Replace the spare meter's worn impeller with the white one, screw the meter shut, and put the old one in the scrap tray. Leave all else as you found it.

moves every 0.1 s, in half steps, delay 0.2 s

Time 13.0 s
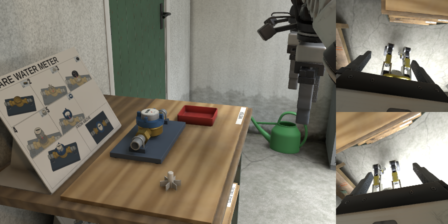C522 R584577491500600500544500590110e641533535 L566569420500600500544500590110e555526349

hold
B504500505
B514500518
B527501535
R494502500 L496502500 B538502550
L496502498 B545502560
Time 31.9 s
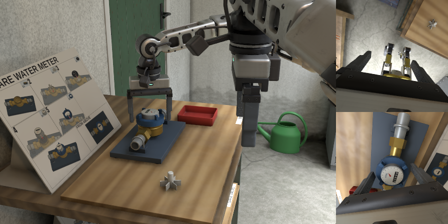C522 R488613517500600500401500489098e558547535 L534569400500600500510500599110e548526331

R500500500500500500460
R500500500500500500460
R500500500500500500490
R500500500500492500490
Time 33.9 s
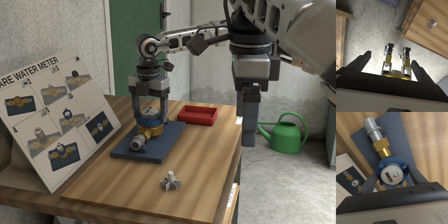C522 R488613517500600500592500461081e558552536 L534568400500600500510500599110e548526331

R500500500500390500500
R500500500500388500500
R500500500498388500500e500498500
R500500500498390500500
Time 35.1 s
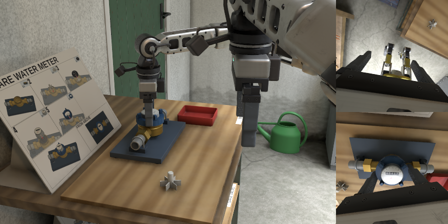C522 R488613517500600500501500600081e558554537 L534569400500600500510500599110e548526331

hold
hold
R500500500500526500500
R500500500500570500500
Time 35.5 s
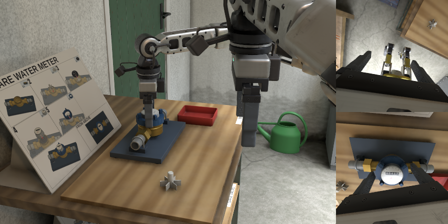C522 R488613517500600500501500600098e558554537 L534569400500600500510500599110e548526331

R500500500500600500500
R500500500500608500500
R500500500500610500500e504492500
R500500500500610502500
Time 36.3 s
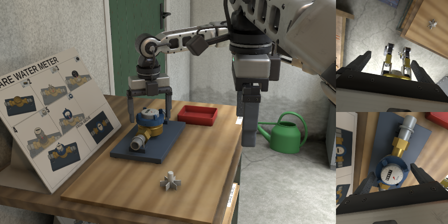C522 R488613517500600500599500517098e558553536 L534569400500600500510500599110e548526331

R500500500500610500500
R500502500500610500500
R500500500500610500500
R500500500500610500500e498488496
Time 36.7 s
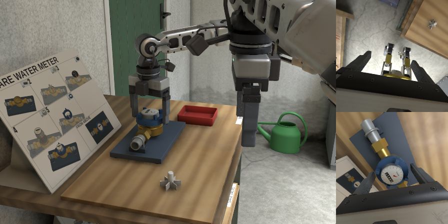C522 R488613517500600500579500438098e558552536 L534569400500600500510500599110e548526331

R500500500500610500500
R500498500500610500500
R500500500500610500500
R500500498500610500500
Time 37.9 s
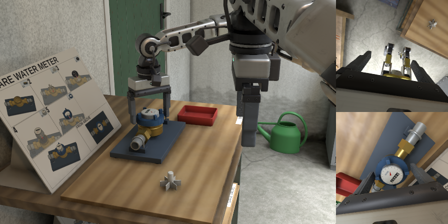C522 R488613517500600500413500451098e558547535 L534569400500600500510500599110e548526331

R500500500500500500460
R500500500500500500490
R500500500500476500490
R500500500500432500490
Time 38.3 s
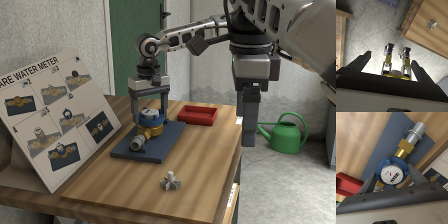C522 R488613517500600500413500451081e558547535 L534569400500600500510500599110e548526331

R500500500500404500500
R500500500500396500500
R500500500500394500500
R500500500500394500500
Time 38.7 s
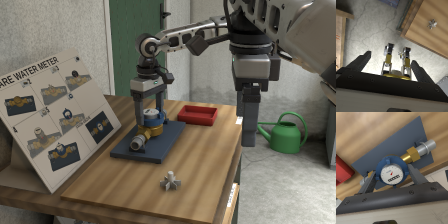C522 R488613517500600500450500413081e558548535 L534569400500600500510500599110e548526331

R500500500500394500500
R500500500500394500500e500500500
R500500500500394500500
R500500500500394500500
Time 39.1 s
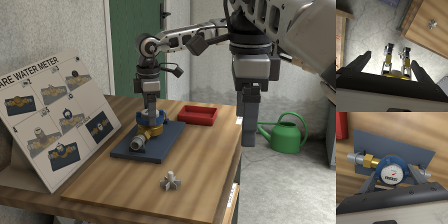C522 R488613517500600500528500404081e558551536 L534569400500600500510500599110e548526331

R500500500500394500500
R500500500500394500500
R500500500500394500500
R500500500500394500500
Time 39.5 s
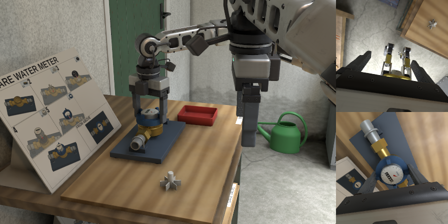C522 R488612517500600500589500453081e558551536 L534569400500600500510500599110e548526331

R500500500500394500500e500500500
R500500500500396500500
R500500500500396500500
R500500500500394500500
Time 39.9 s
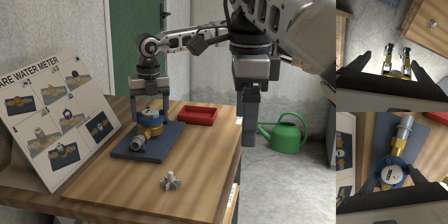C522 R488612517500600500595500531081e558553536 L534569400500600500510500599110e548526331

R500500500500394500500
R500500500500394500500
R500498500500408500500e500498500
R500494500500436500500
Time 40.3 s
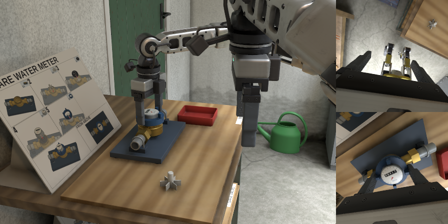C522 R488612517500600500552500585081e558554537 L534569400500600500510500599110e548526331

R500492500500464500500
R500494500500486500500
hold
hold
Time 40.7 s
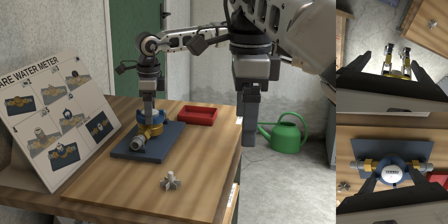C522 R488611517500600500503500600081e558554537 L534569400500600500510500599110e548526331

hold
R500492500
R500482500
R500468500
R502458496
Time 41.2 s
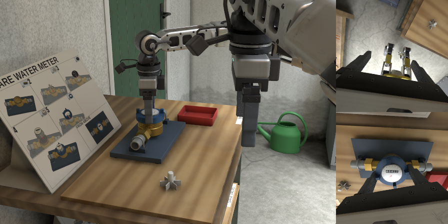C522 R488611517500600500503500600081e558553537 L534569400500600500510500599110e548526331

R514458482500510500500
R533464465500522500500
R553484445500526500500
R565502429498526498500
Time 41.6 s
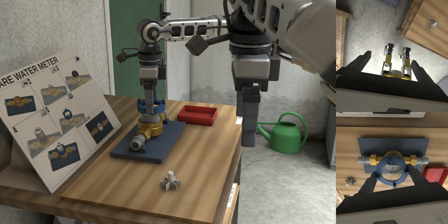C522 R491602515500600500508500600081e559550537 L534569400500600500510500599110e548526331

R568516425498526498500e522492514
R568526427500526500500
R565538429500526500500
R561550433498526498500
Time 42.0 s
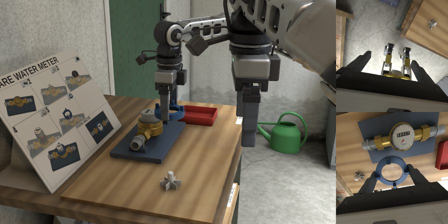C522 R505603500500600500528500596081e564548540 L534569400500600500510500599110e548526331

R549568447498526498500
R537582461498526500500
R520584476500526500500
R510574488500524500500
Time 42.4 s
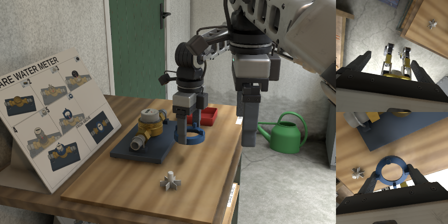C522 R517615487500600500546500589081e564551541 L534569400500600500510500599110e548526331

R504548496500516500500
R500524500e498504500
R498508500e498496498
hold
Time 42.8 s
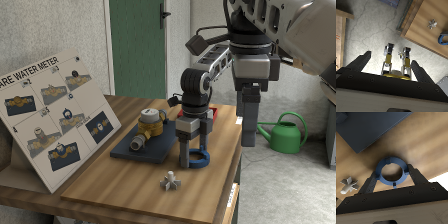C522 R519629485500600500559500581081e561557540 L534569400500600500510500599110e548526331

hold
hold
R500500500500500500519
hold
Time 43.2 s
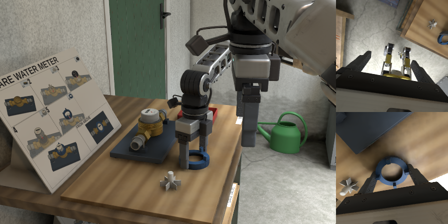C522 R519629484500600500559500581081e561556540 L534569400500600500510500599110e548526331

hold
hold
R500496500
R500474500
R500448502500502500500
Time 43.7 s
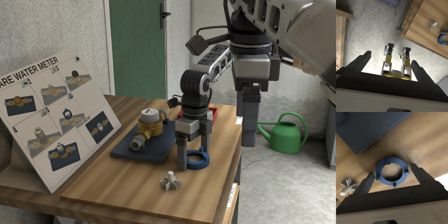C522 R519629484500600500559500581100e561556540 L534569400500600500510500599110e548526331

R496430504500514500500
R490424510500526500468
R477424526500532500500
R463430541500534500500
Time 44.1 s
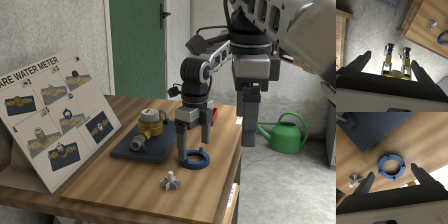C522 R519620485500600500562500578100e563553541 L534569400500600500510500599110e548526331

R449446553500534500500e506476498
R441462563500534500500
R439474569500534500500
R437482571500532500500
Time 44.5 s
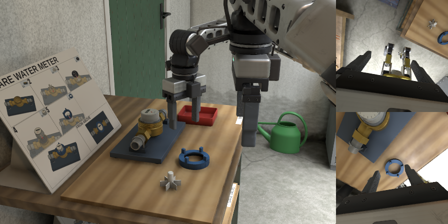C522 R511605493500600500580500560068e565547541 L534569400500600500510500599110e548526331

R435492569500532500500
R437500567502534500500
R449516555502534500500
R463532539502530502500
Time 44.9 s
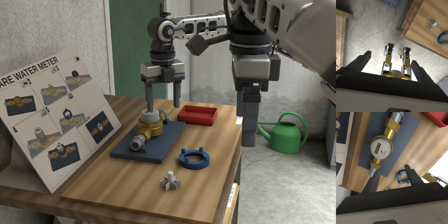C522 R497600508500600499593500538068e562547539 L534569400500600500510500599110e548526331

R480544522502518502500
R494544508
R500532500
R500518498
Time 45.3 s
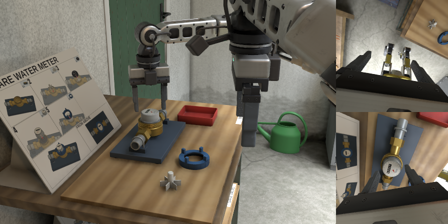C522 R488606517500600500598500517068e558550536 L534569400500600500510500599110e548526331

R500510498
hold
hold
R500498502500500500460
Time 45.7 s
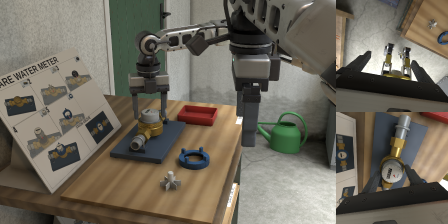C522 R488611517500600500598500517068e558552536 L534569400500600500510500599110e548526331

R500498500500500500460
R500500500500500500460
R500500500500500500490
R500500500500500500490
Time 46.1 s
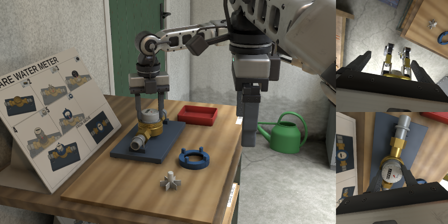C522 R488611517500600500598500517052e558552536 L534569400500600500510500599110e548526331

R500500500500500500490
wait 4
R500480500
R504460500
R520454494
R542464489
R570484485e551486537
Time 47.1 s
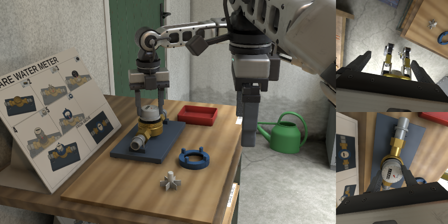C522 R488607517500600500598500517052e558551536 L534569400500600500510500599110e548526331

R590506482e565496545
R594526478e563510543
R586544480e557520537
R570566483e541528527
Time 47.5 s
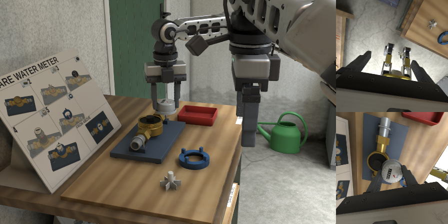C522 R503603514499600501598501517052e569548544 L534569400500600500510500599110e548526331

R552580487e528530519
R530580493e510526508
R512572496e502518504
R504550500e496514500
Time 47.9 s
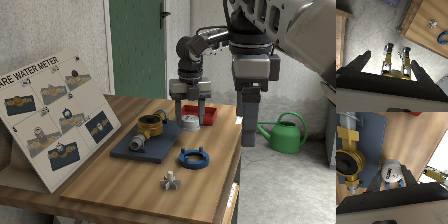C522 R517614511500600500598500517052e578554550 L534569400500600500510500599110e548526331

R502524500
R500508500
hold
hold
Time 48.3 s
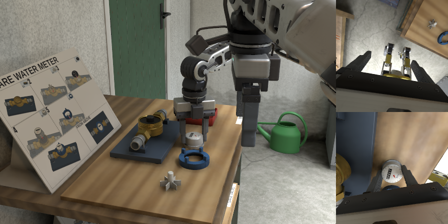C522 R520628510500600500599500517052e578557550 L534569400500600500510500599110e548526331

R500500500500500500520
hold
hold
hold
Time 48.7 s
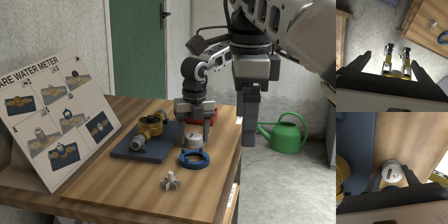C522 R520628510500600500599500517059e578557550 L534569400500600500510500599110e548526331

R500496500
R500480500
R498460500
R494442502
R488430504500500500463
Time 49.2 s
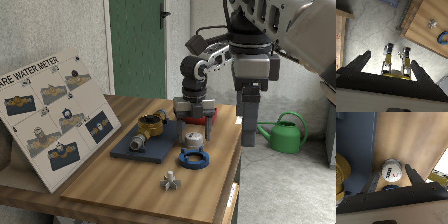C522 R520626510500600500599500517072e578556551 L534569400500600500510500599110e548526331

R468428507
R448434511
R430452515
R418468518e447478465
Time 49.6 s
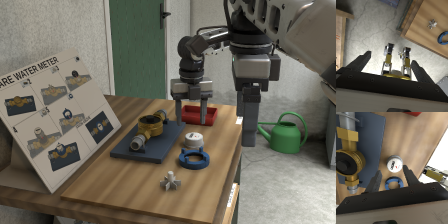C522 R518614511500600500599500517058e578552550 L534569400500600500510500599110e548526331

R412486520
R412498520
R432518515
R454532511
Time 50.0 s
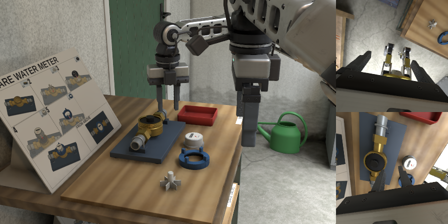C522 R499604515500600500599500517035e566548542 L534569400500600500510500599110e548526331

R476536508
R494532502
R500524500
R502516500
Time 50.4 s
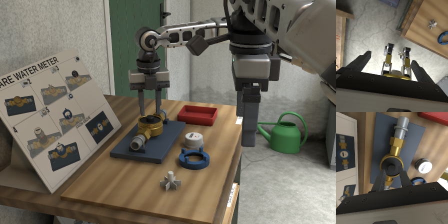C522 R488609517500600500598500517035e558551536 L534569400500600500510500599110e548526331

R500508500
hold
hold
R500500500500500500465
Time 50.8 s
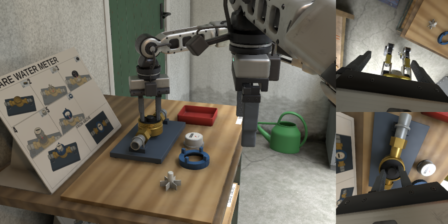C522 R488613517500600500598500517035e558553536 L534569400500600500510500599110e548526331

hold
hold
hold
hold
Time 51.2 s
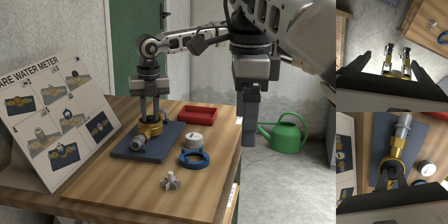C522 R488613517500600500598500517023e558553536 L534569400500600500510500599110e548526331

hold
R500482500
R504464502
R522458508
R546466517
R569486527
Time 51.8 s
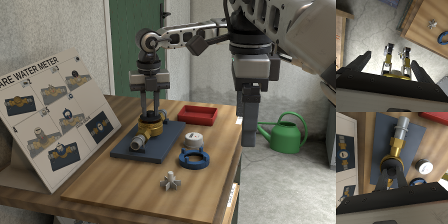C522 R489608518500600500598500517023e558551536 L534569400500600500510500599110e548526331

R589508536e579502554
R595526538
R591536534
R583554532
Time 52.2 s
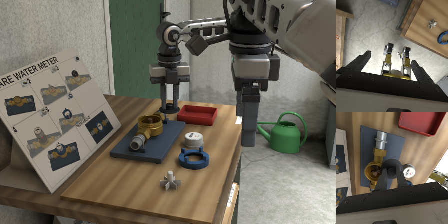C522 R506607524499600500598501517023e572550546 L534569400500600500510500599110e548526331

R569568527
R544574517
R522570508
R508550502
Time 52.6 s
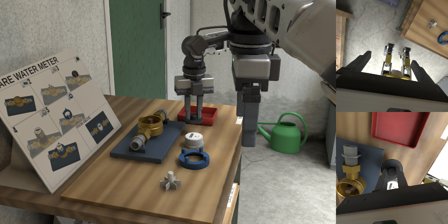C522 R521617530499600500598501517023e589557554 L534569400500600500510500599110e548526331

R502526500
hold
hold
hold
